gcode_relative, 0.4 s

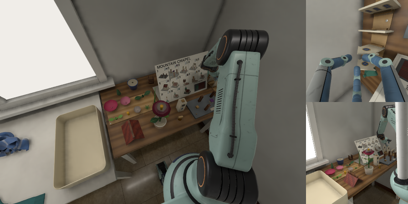R 495 -485 152, 7 -76 -65, 44 61 -66, 29, tips 0 -23 146, 20 11 146, -19 11 146. Base. Camera 43 189 763, 51 -17 -84, -31 -95 0

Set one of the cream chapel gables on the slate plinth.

G91 G1 X0.0 Y0.0 Z0.0 A0.0 B0.0 C0.0 S29.9
M100 (base) -2.4 -0.6 0.0
